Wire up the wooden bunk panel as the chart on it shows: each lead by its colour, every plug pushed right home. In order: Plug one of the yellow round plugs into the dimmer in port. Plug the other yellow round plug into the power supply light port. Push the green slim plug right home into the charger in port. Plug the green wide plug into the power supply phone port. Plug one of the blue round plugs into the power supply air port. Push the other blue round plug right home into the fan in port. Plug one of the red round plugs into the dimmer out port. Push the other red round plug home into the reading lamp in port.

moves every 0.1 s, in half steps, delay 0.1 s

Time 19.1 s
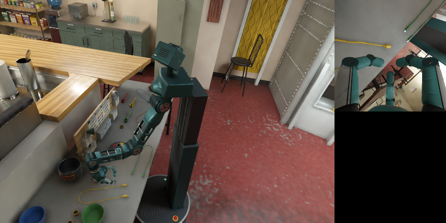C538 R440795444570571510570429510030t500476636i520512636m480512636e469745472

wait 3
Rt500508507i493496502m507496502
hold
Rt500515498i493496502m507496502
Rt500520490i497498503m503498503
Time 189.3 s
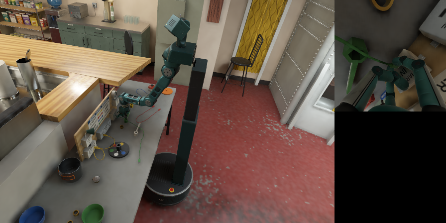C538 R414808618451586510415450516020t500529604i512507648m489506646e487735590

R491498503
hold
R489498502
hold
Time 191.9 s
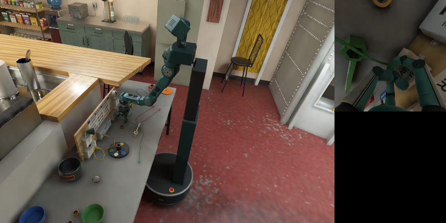C538 R413808619451586510415450516020t500529604i514508649m491505645e486735591

hold
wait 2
R492498504
R491498503
R489498502
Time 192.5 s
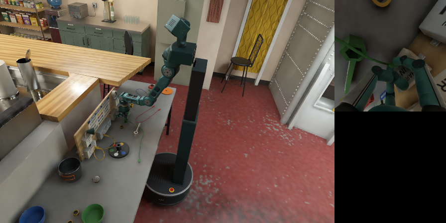C538 R413808619451586510415450516020t500529604i514508649m491505645e485735591

R487498501
R486496503
R486496503
R483498503
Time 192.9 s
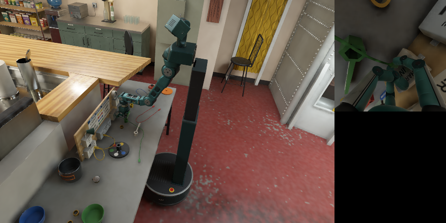C538 R413808619451587510415450516020t500529604i514508649m491505645e485735591

hold
hold
R484496506
hold
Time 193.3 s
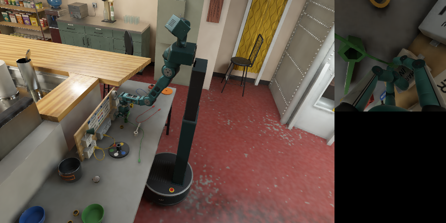C538 R413808619451587510415450516020t500529604i514508649m492505644e485734591

hold
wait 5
R488498504
R493498503
R496498502500500500500
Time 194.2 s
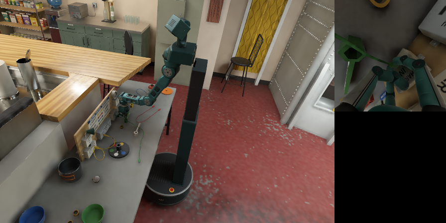C538 R413808619451587510415450516020t500529604i514508649m492505644e485734591

R501500503
hold
hold
hold
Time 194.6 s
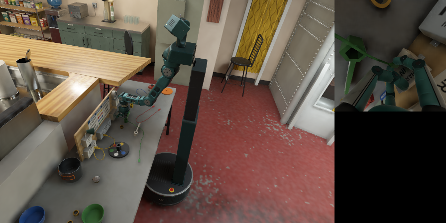C538 R413808619451587510415450516020t500529604i514508649m491505645e485735591

Rt500500499i507504499m493504499
hold
Rt500500499m493504499
Ri509505500m491505501
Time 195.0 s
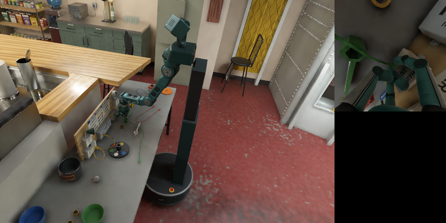C538 R413808619451587510415450516025t500529604i517510648m488507643e485735591

Ri503502502m492505505
Rt500500501i500500503m498501504
Ri496497503m502499503
Rt500501502i497498502m503498502
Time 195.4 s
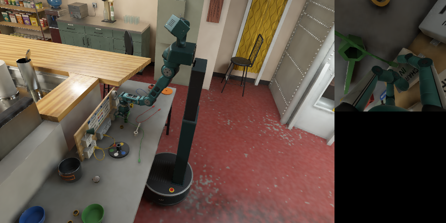C538 R413808619451587510415450516036t500529603i523513650m479512647e485735591

Rt500501502i498499502m501499503
Rt500501502m499501503
Rm498501503
Rm498501502
hold
R504502498501500506500
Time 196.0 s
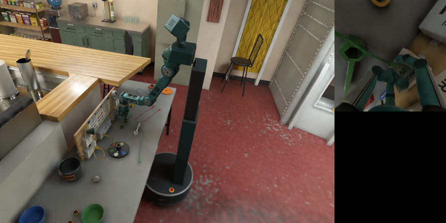C538 R413808619451587510415450516034t500530606i520512653m480512652e485735591

R509504497501500513500
R516506494503502521500
R520504492506502528500
R520504492505502525500
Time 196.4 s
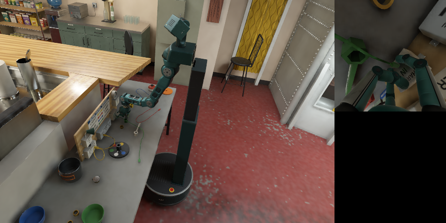C538 R414808619446584510418445516035t500530606i520512653m479512652e491738589

R515502495504500519500
hold
hold
hold
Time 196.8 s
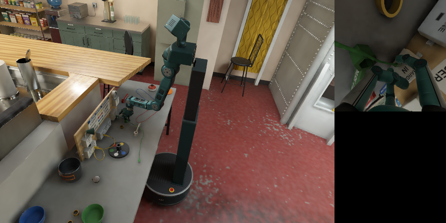C538 R417809617434574513428432514035t500530606i520512653m479512652e501741585

hold
Ri493496501m507496501
Ri485491492m514492493
Ri485491492m515491492
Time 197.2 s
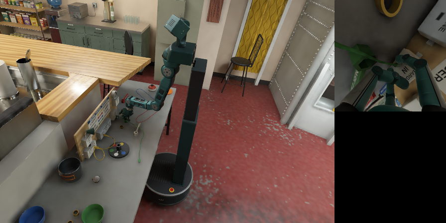C538 R417809617434574513428432514034t500530606i519511653m480511653e501741585

Ri485492491m515492491
Ri486492490m514492490
hold
hold
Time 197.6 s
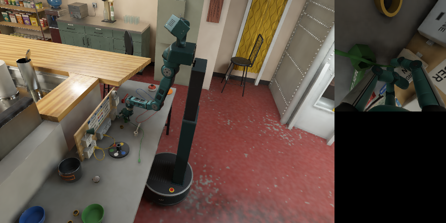C538 R417809617434574513428432514016t500530606i508505647m491505647e501741585

hold
hold
Rt500499498
R499498502
R498496503
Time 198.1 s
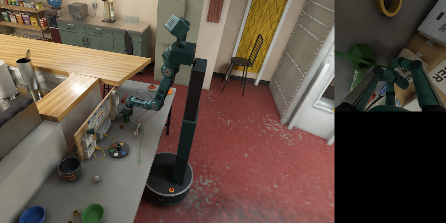C538 R417809617434574513428432514015t500530606i507504647m492505647e501741585

R497496505
R494496506
R489496505
R488496504
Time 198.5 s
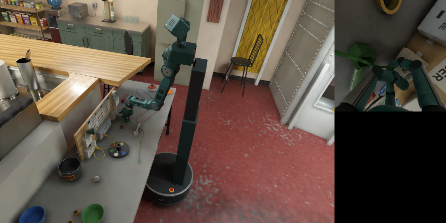C538 R416808618434574513428432514014t500529604i507504646m492505646e500741585

R483498503t500500501
R481498504t500501502
R478496505501500503500
R475494505t500500498
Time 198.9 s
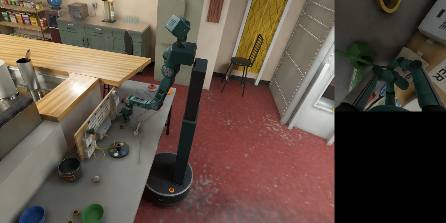C538 R416808618434574513427433515014t500529605i507504646m492504646e499740586

R474494507
hold
hold
hold
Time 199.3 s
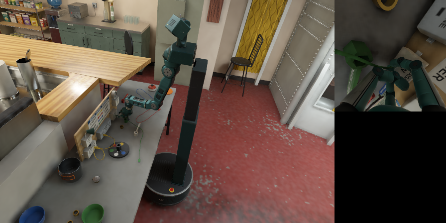C538 R415808619434574513427433515014t500529604i507504646m492504645e498740586

R483496503
R489498502
R494498501
R497500501
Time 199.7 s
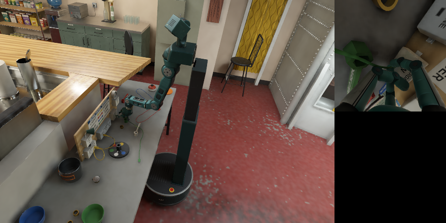C538 R415808618434574513428432515014t500529603i507504646m492504646e499740586

R503500499
R506500499
R506500499t500500499
R506500499
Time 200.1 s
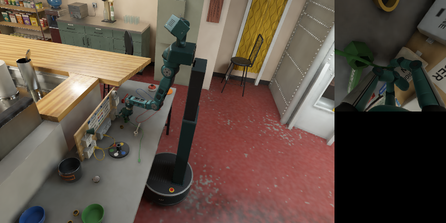C538 R416808618433573513428432514014t500529603i507504646m492505646e500741585

hold
R506500499t500500501
hold
Rt500500502
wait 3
R503500499
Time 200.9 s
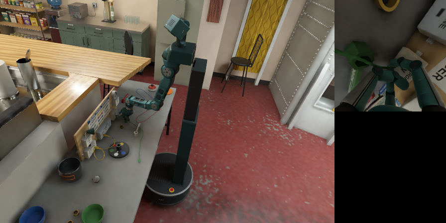C538 R416808618433573513428432514014t500529605i507504646m492505646e500741585

R500500500
hold
R500498500
hold
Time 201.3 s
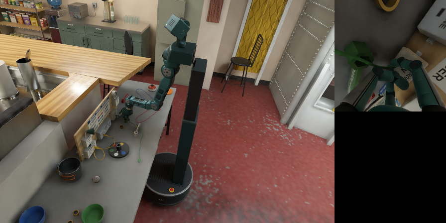C538 R416808618433573513428432515014t500529605i507504646m492505646e500741586

hold
R500500500i507504499m493504499
Rt500500501
Rt500500502i507504499m493504499
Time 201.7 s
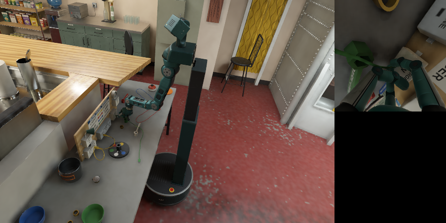C538 R416808618433573513428432515015t500529605i508504646m491505646e500741586

Ri507504498m493504498
Rt500500498i510505501m490506502
Ri511506505m490506505
Ri505503504m496502504
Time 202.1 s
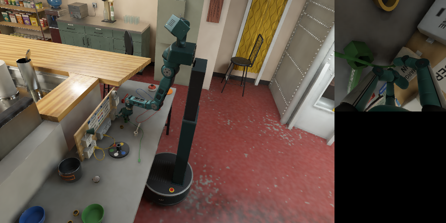C538 R415808618433573513428432514027t500529606i515509644m484509644e500740586

Ri501500503m500500503
Ri500500503m501500503
Rt500500501
Ri502501503m499501503
Rt500500502
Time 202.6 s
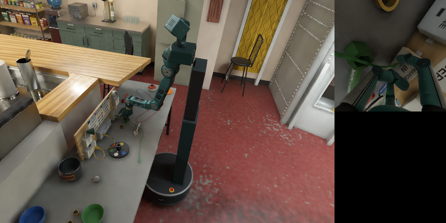C538 R415808618433573513428432514039t500529604i524514652m477514652e500740586

R500498500t500500502
R503494499
R508488498
R519476496
R528466494
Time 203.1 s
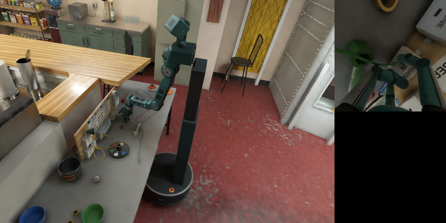C538 R417806618433573513428432515040t500529606i524514652m476514653e501741585

R533458493
R538458494
R532466495
R522478495
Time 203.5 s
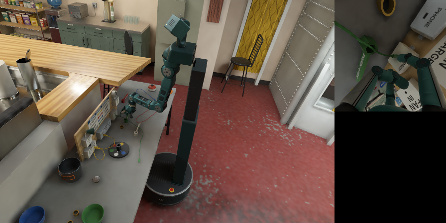C538 R424798617433573513428432515040t500529606i524514652m476514653e508742582

R509490497
hold
hold
hold
hold
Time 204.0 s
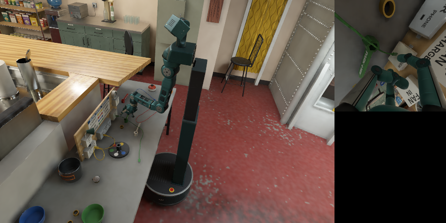C538 R426796616433573513428432515040t500529606i524514652m476514653e510743581

hold
hold
R506490499t500477520i496498484m503498484
R509478497t500450531
R517464485501494498500
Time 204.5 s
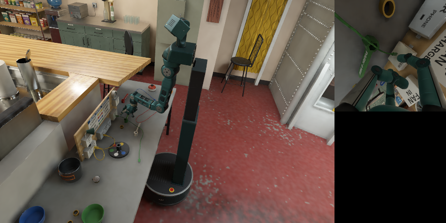C538 R426795616433573513428432514035t500526610i522513650m478513650e511743581

R519456467504488498500
R521456439508476498500t500487503
R519462417510464499500t500494501
R520470398511454498500
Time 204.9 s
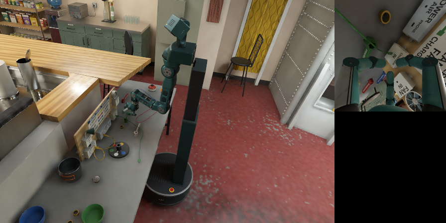C538 R430787609433574510427432506028t500480637i520512636m480512637e515743578

R518478385513448499500t500499499
R520484379513444499500
R523488381510442499500
R526496381508440498500
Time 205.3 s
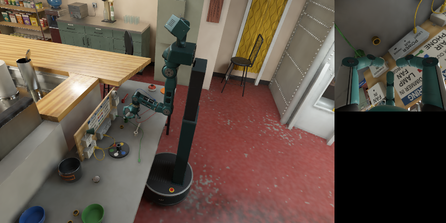C538 R434782586434574493429434474030t500476637i520512636m480512637e523743575

R531502381508440496500
R534510383507442493500
R536518384506442492500
R541528388507440490500
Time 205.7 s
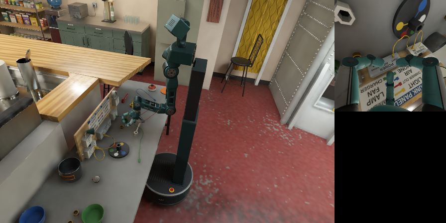C538 R441782561444578472445439443030t500477636i520512636m480512637e527743577

R546532391505442489500
R552538395506444487500
R557542399507444486500
R564546403511444483500
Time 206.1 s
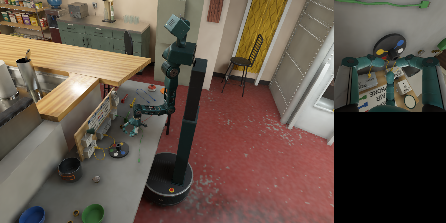C538 R449788540462582458466445424030t500477636i520512636m480512637e524743578

R567548410511446483500
R566546421511452483500
R562540435510458485500
R548528453508468488500
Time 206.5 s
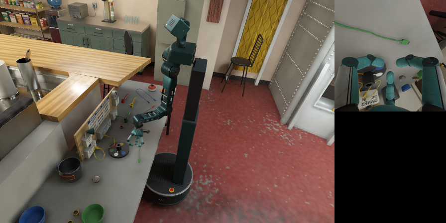C538 R465799519492589456496455411030t500477636i520512636m480512637e517743574

R531518470504480493500
R516510487502490497500
hold
hold
